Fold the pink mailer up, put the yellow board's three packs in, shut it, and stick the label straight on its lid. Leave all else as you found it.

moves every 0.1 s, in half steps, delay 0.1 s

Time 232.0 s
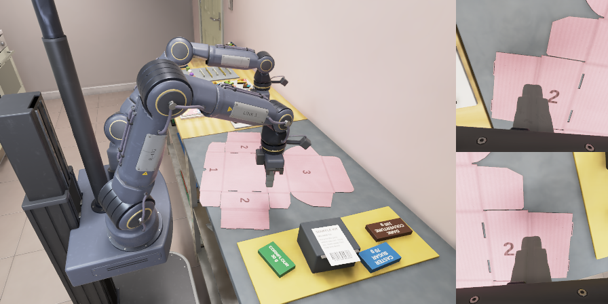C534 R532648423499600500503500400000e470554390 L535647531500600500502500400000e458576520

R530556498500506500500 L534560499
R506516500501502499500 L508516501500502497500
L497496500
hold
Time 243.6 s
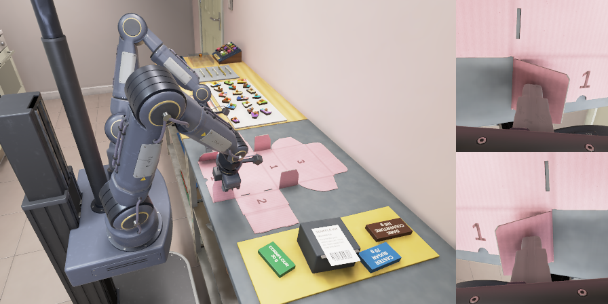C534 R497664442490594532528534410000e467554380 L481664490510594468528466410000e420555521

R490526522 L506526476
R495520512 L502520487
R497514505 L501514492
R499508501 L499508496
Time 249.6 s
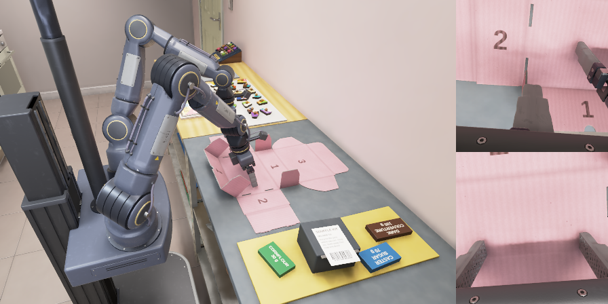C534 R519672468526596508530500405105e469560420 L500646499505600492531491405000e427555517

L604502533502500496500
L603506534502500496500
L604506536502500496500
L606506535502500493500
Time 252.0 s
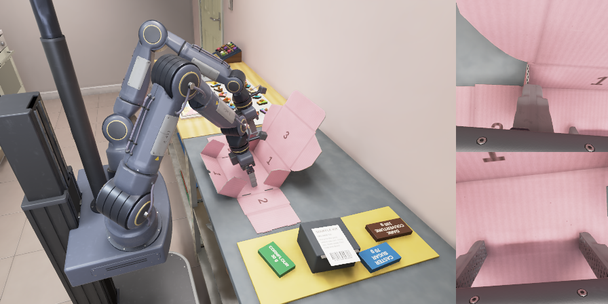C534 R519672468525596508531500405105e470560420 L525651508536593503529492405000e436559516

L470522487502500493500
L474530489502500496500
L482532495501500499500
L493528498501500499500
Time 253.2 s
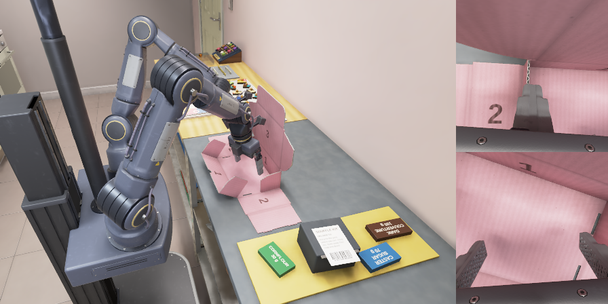C534 R518658467519598509570493429104e472557407 L517654505544590505528492404000e430555513

R460450452486434502460
R453466441486432502470
R452478433486432502500
R457488431486434502500
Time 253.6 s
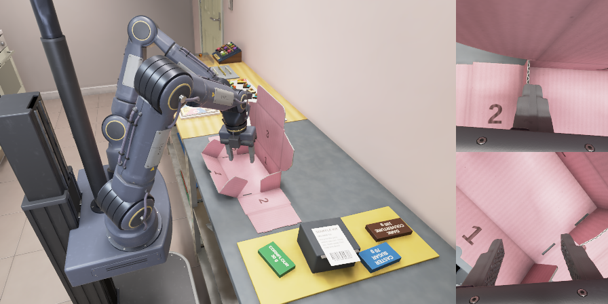C534 R510647457514599508596489474057e467553392 L517654505544590505528492404000e430555513

R472510429486432502500
R491530436487438503500
R503526458491460502500
R508512485496482501500
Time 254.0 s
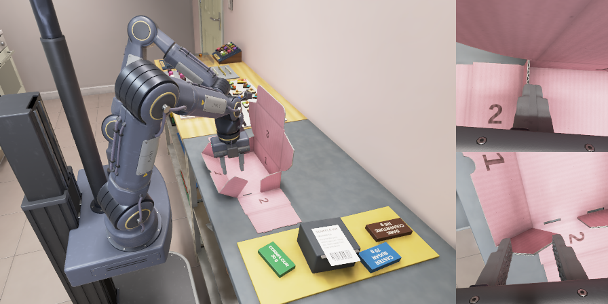C534 R504648442509599504597490524045e463552381 L517654505544590505528492404000e430555513

R522500504
R542496514
R550498517
R549502516
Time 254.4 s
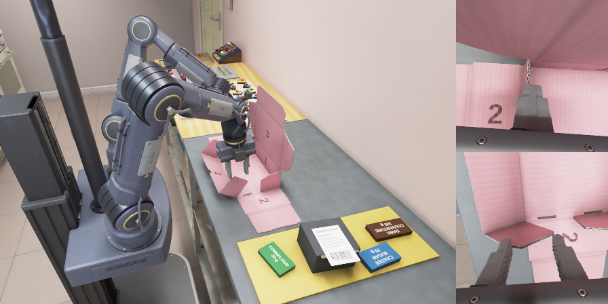C534 R509649441508600503594491532045e466553383 L517654505544590505528492404000e430555513

R546508515
R543514515
R538520512
R533524510
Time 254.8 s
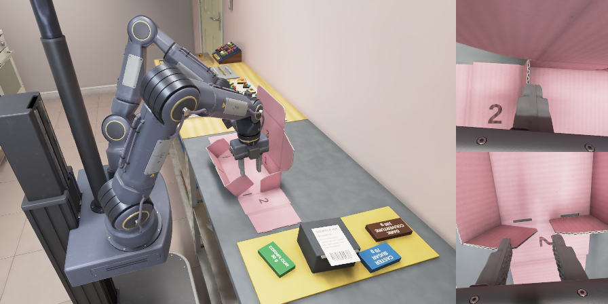C534 R519650445508600503595492532045e473556388 L517654505544590505528492404000e430555513

R532528509
R526534509
R515536508
R507536507 L497514503500500503500
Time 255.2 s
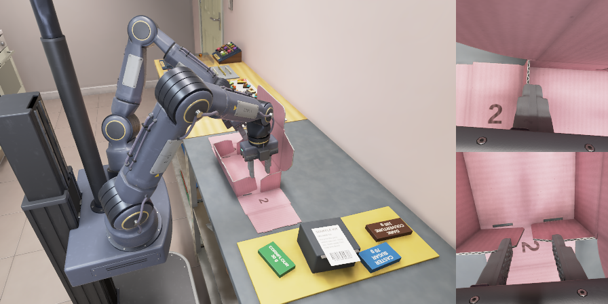C534 R526653447508600503594491532044e478559392 L517654505544590505528492404000e430555513

R500528506 L491488511498500507500
R500530503 L481462527498500513500
L464464562497498518500
R496530498 L442486591497498527500
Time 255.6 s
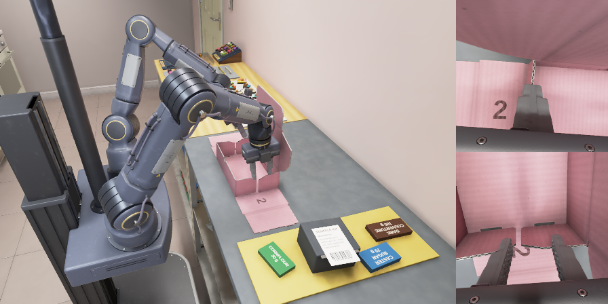C534 R528655449510599503594490531044e479559393 L515650508540592505528493404000e427555515

L433502608497498530500
L431510609495500528500
L434530604495500528500
L443550593498498528500
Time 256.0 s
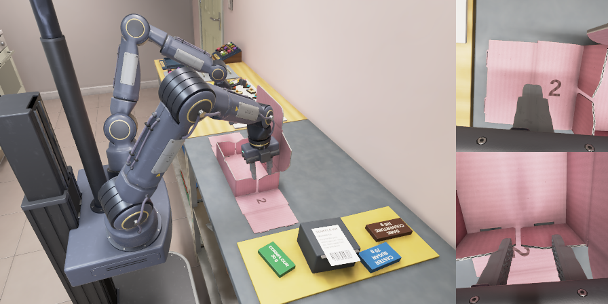C534 R528656449511599503594489531044e479559393 L501650529521598502530496405000e421556521

L462568563498498525500
L478572538497498521500
L491548516499500511500
L498516504501500504500
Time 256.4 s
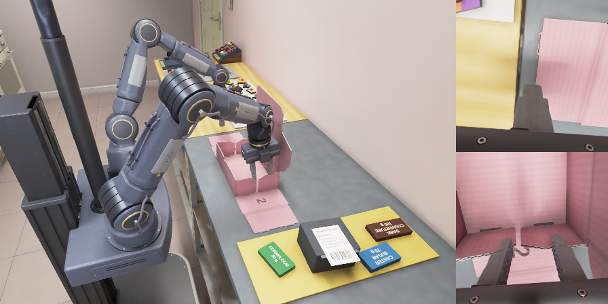C534 R528656449511599503594489531044e479559393 L492663544502600499532499405000e429561527

hold
hold
L506520500501502499500
L511538501500504500500
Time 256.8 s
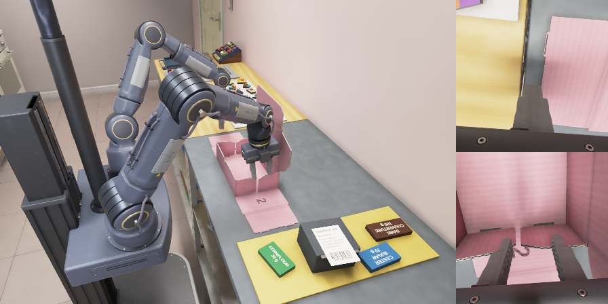C534 R528656449511599503594489531044e479559393 L492665545500600500532500405000e430562528

L508536501500504500500
L504524499
L503512492
L506504486
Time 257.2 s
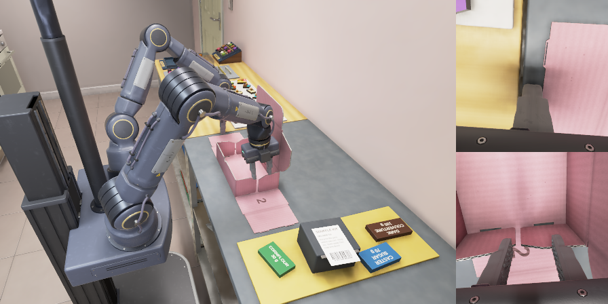C534 R528656449511599503594489531044e479559393 L493672545500600500529500404000e434565529

L503498489
L502494490
R497530497 L503476489
L505458485497500500500
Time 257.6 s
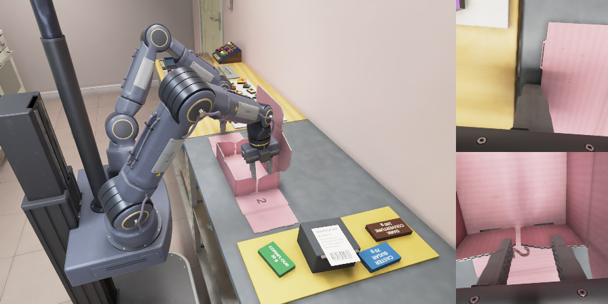C534 R528656449511599503594489531044e479559393 L493672545500600501530501404000e435564529

L508448476493500498500
L513446467488500495500
L517450456485500495500
L519456449485502495500
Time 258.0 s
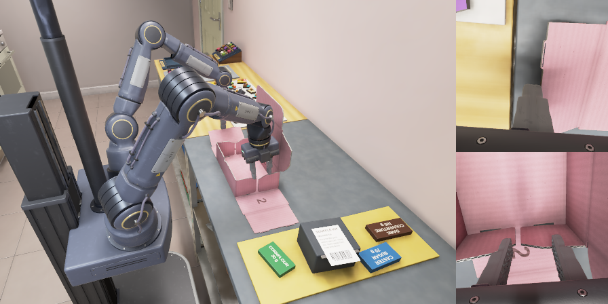C534 R528656449511599503594489531044e479559393 L494662542501600497530497405000e430561527

L515474460
hold
L503502492
hold
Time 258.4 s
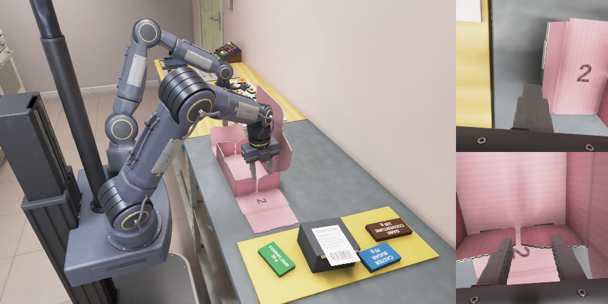C534 R528656449511599503594489531044e479559393 L496656535503600491529490405000e428560526

L501508499
L493526528
L484550557
L486570553
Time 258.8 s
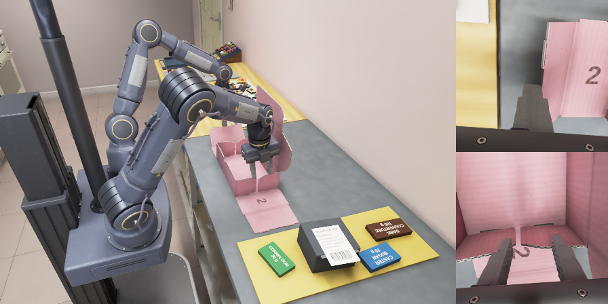C534 R528656449511599504594489531044e479559393 L495660540503600491529490405000e428561527

L491576532
L499550501496498498500
L507512478492498497510
L509482474482500495509
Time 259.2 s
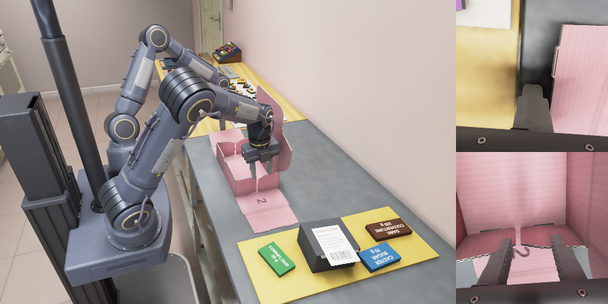C534 R528656449511599504594489531044e479559393 L494672544504599488530487405000e433566532

L507464478471500491530
L507454478464500489500
L507454478467500490540
L508460476469500490540
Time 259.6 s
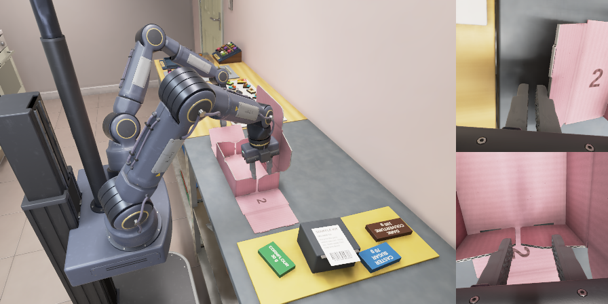C534 R528656449511599503594489531044e479559393 L495664539510594467528465411010e429566535

L508470476475500493540
L509480474482500495540
L510484469485500495540
L511486464485500495529
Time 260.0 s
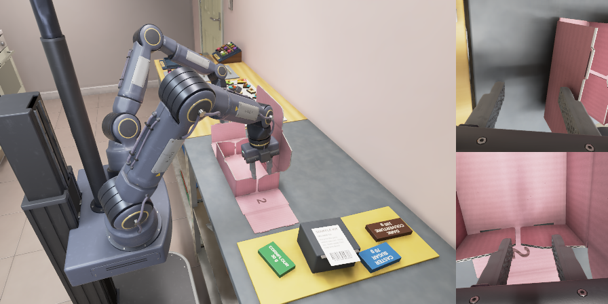C534 R528656449511599503594489531044e479559393 L497658535516586451526449418068e426567538

L512490460483500496500
L516492451479500495500
L519494443475500493500
L521496436471500491500
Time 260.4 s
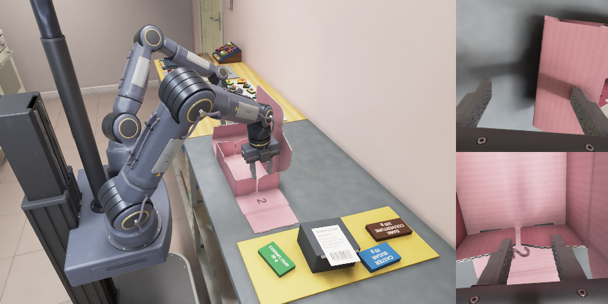C534 R528656449511599503594489531044e479559393 L499656525519577439523436426090e426568539

L521496430468500488500
L523494429472500490500
L521494428481502493495
L521488428499500490500
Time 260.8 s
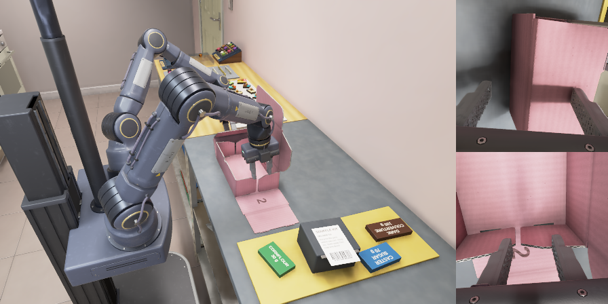C534 R528656449511599503594489531044e479559393 L504654511524560424518420442090e428572543

L518484430519500488486
L510492448533498489500
L506504468539496492478
L504514486539496495500
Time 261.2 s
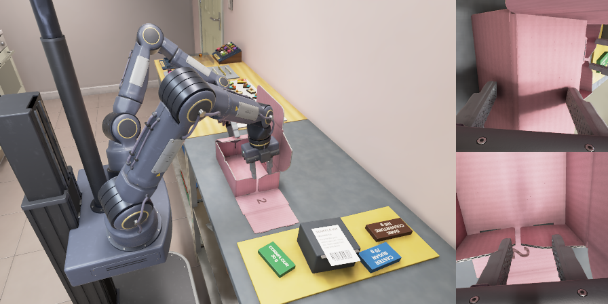C534 R528655449511599504594489531044e479559393 L507653498530569434512429431072e427567537

L502518493539494495492
L503520497539492495500
L504520496536494495492
L504522499536492495500
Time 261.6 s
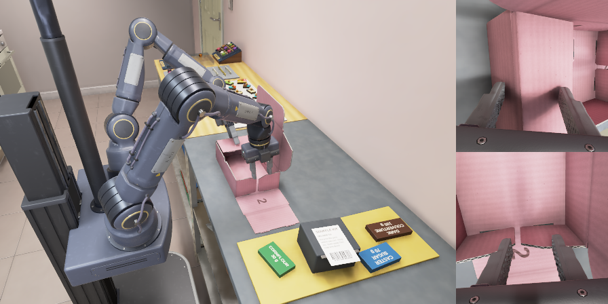C534 R528656449511599504594488531044e479559393 L507656498535584459515452414055e425560528

L504522499536490495490
L504524502537488497500
L506526500536488495490
R496524496 L504530504534488496492
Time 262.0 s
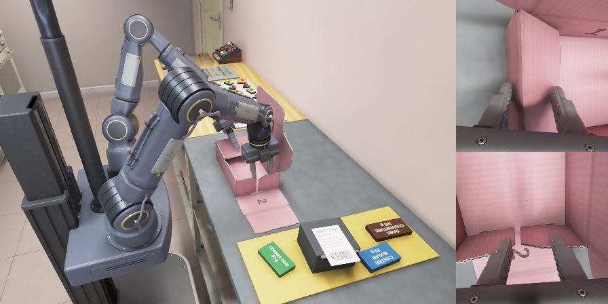C534 R528655449511599504594488531044e479559393 L508659499541590487521477405038e426555517

R495518497 L504534504531488496500
R495514497 L501536510524490500500
R495508497 L498532515518492503493
L496520520
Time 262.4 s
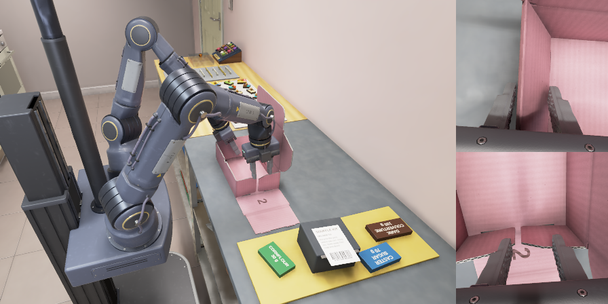C534 R528655449510599503594490531045e479559393 L508666501543590510528497404036e433552497

R495508497 L493510517504498502500
R495508497 L494504514
hold
hold
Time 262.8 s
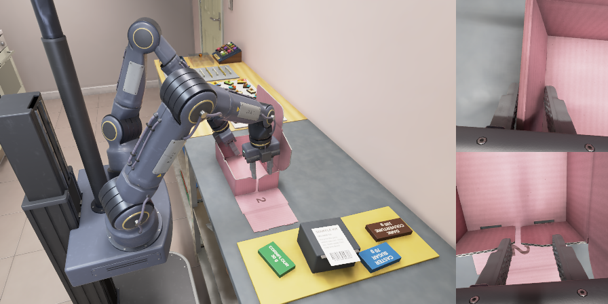C534 R528655449509600503594490532045e479559393 L508668503543590512529499404028e435553494

hold
hold
hold
L498502504501500501497
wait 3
L498500504500498500497
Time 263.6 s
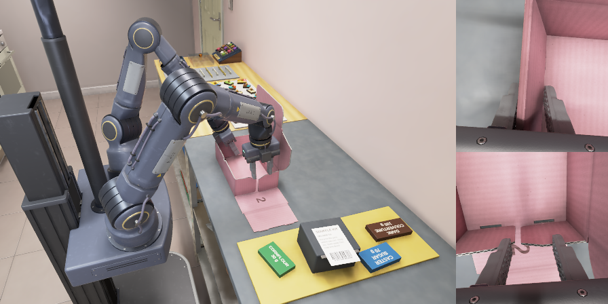C534 R528655449509600503594490532045e479559393 L508668503542590513529500404026e435553494

hold
L497500503500500500497
hold
L499504501500500500497
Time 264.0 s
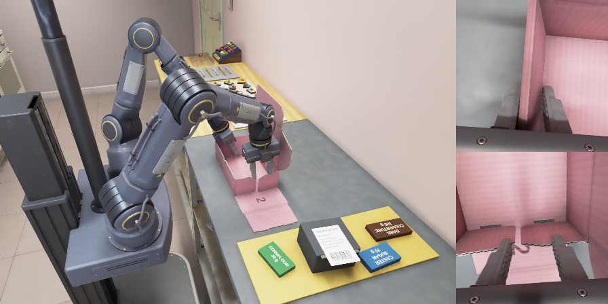C534 R528655449509600503594490532045e479559393 L508668503542590513530500404022e435553494

L499514501
L499522499500500500497
L499530499
L499538499
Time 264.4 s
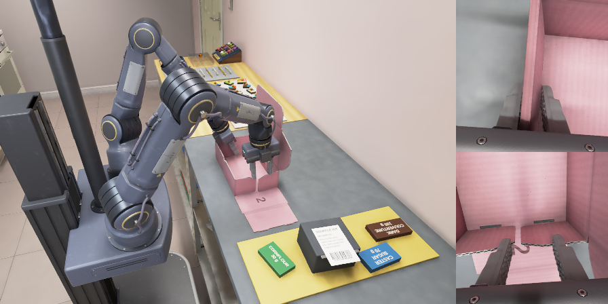C534 R528655449509600503594490531045e479559393 L507669504542590514530500405020e436553493

L500542500
L501542499
hold
hold
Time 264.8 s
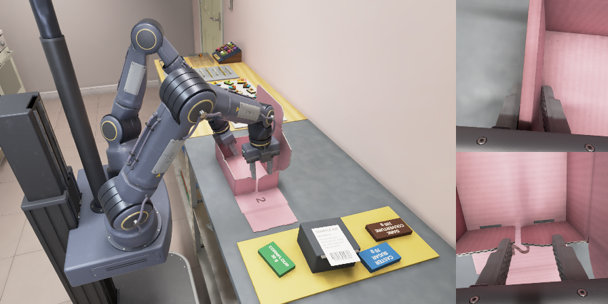C534 R528655449509600503594490531045e480559393 L507670503539591513530501405021e438554495

L503510500501502492494
L503488500
L504484499
L504490499
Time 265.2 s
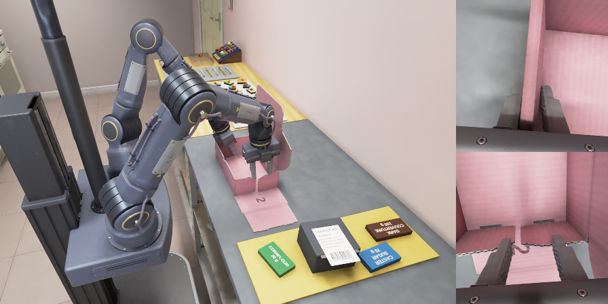C534 R528655449509600503594490531045e479560393 L507669503539591512530500405018e436554495

L503496497503502495494
L503496497502502496495
L502496496500500497496
hold
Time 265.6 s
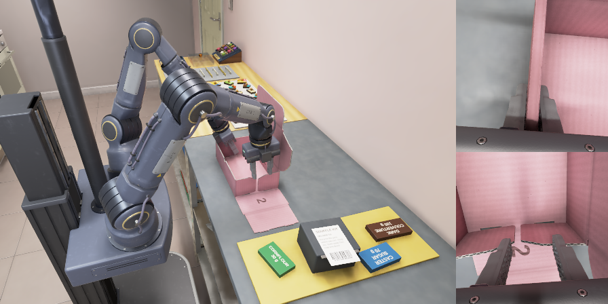C534 R528655449509600503594491531045e479559393 L507668504541590513530501404011e435553494

L500498497500500497497
hold
L500506497
L500516497
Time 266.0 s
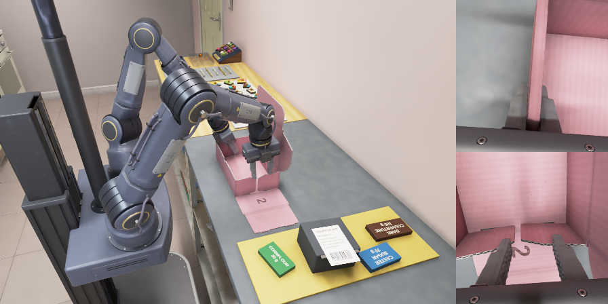C534 R528655449509600503594490531045e479559393 L507668504541590513530500405009e435553493

L501524499
L501536499
L500542500
L499546499499500501504
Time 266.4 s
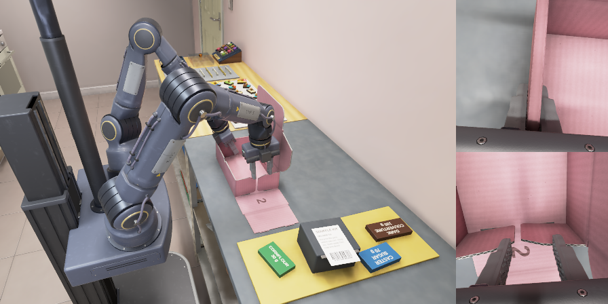C534 R528655449509600503594490531045e480559393 L507669504542590513530500405009e437553493

L499546499
hold
R501502501500500500500 L501500501500500500500
hold
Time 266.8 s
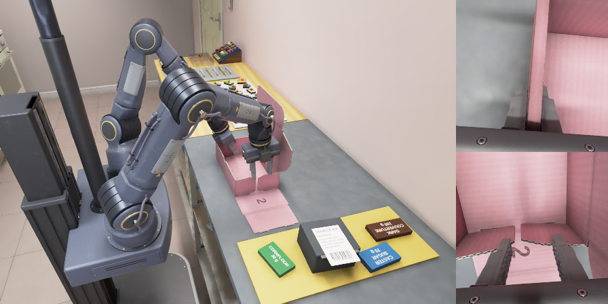C534 R528655449509600503594490531045e480559393 L507669504542590513530500405009e437554493

hold
R496502498 L500500500
hold
L500500500502500496510
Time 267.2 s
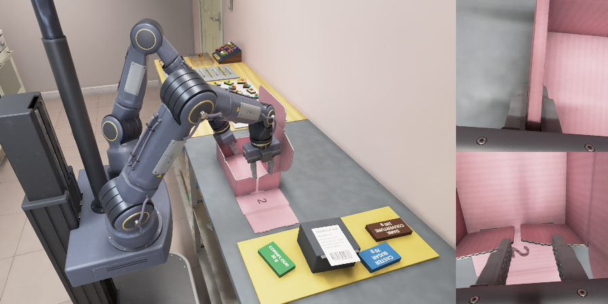C534 R528655449509599503594490531045e479560393 L508669504541590513529500404009e437554494

L500500500502500496509
hold
hold
hold
hold
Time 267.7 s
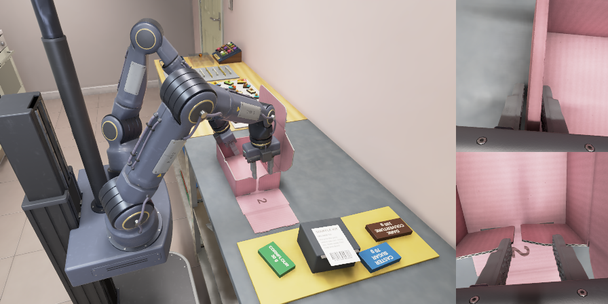C534 R528655449509599503594490531045e479559393 L508669503541590513529500404018e437554494

L496502501
L496498501
L494496502502500496500
hold
hold
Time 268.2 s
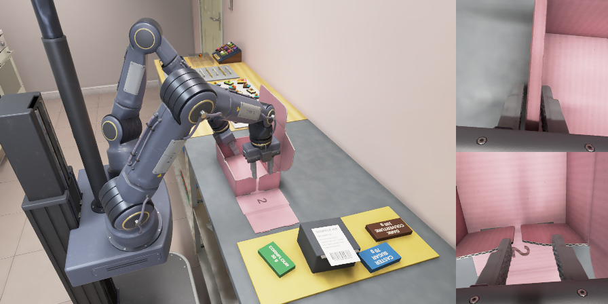C534 R528655449509599503594490531045e479559393 L508669503542590513529500404018e436553494

R497504500
hold
L499500501501498499497
L499500501500498500496
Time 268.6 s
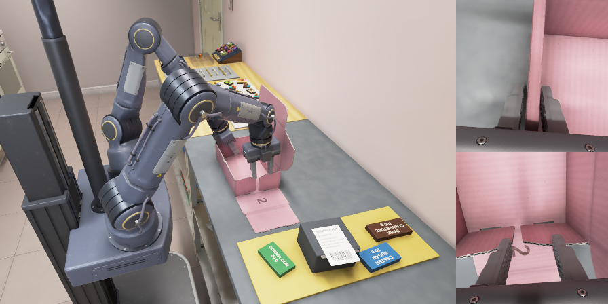C534 R528655449509600503594490531045e479559393 L508668504543589513529500404018e436553493

hold
hold
L497500500501500499500
hold
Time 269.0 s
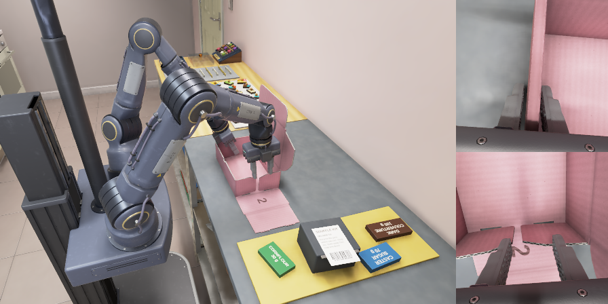C534 R528655449509599503594490531045e479559393 L508668504542590513530500405018e436553493

hold
L499500501
L499500501500500500497
hold
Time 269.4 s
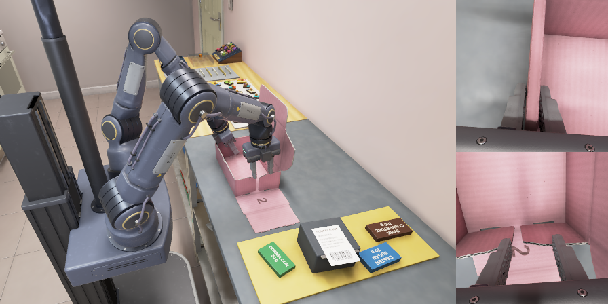C534 R528655449509599504594490531045e479559393 L507668503543589513530500405014e436553493

L499500501501500499497
hold
hold
hold
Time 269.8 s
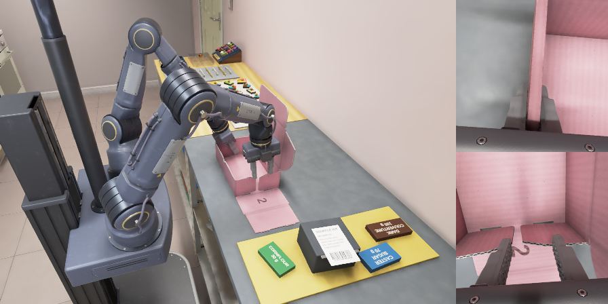C534 R528655449510599503594490531045e479559393 L507668504542590514530500405009e436553492

L499502499
L499508499499500499496
L499516499
L497526500
L497536500500502500509
